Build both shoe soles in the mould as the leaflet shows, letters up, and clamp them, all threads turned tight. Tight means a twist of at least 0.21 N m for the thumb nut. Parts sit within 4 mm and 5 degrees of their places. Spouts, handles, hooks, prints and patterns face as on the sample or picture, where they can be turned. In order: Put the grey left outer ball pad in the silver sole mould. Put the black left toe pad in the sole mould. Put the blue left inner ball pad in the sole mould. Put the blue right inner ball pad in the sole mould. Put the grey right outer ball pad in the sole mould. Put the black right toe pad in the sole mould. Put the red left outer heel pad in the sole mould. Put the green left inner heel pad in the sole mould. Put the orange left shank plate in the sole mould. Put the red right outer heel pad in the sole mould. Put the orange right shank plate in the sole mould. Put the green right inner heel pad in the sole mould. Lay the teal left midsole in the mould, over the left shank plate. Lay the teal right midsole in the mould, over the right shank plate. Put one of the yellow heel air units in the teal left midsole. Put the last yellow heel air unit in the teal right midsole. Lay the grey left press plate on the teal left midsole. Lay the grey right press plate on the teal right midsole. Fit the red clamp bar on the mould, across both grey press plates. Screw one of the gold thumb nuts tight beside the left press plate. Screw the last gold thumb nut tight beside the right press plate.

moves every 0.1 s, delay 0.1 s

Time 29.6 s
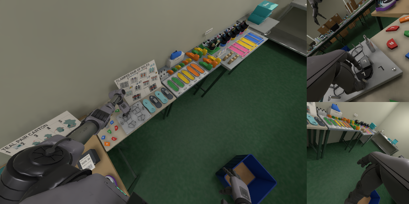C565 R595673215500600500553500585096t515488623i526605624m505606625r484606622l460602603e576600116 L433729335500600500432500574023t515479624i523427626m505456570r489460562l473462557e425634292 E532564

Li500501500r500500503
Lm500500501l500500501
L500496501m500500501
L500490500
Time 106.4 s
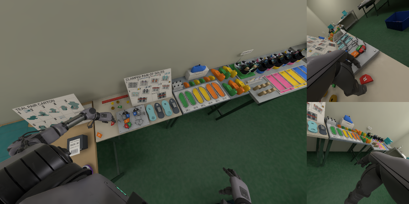C564 R596675212500600500553500585096t515488623i526605624m505606625r484606622l460602603e576603113 L404727309501600499401500484033t515487625i523421626m505457574r489460566l473462559e368620253 E532564

L500511500
hold
L500501501
hold
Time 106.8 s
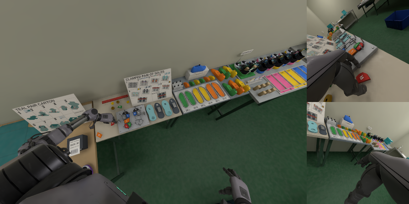C564 R596675212500600500553500585096t515488623i526605624m505606625r484606622l460602603e576603113 L404731309500600499401500484033t515487625i523421626m505457574r489460566l473462559e372625252 E532564

hold
L500500500
hold
L500502500t500497500i499504500
L500504500501500500500t500496500i499506500
L500506500t500496500
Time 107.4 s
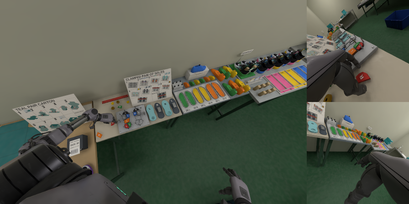C564 R595674214500600500553500585096t515488623i526605624m505606625r484606622l460602603e575602115 L404730311500600499401500484032t515487625i523421626m505457574r489460566l473462559e372624254 E532564

L500507500t500496500
L500507500i500504499
L500505500t501496500i500505499m500500498r500500497l500500498
L500503500t500499500i500499500m500499500r500500499l500500501
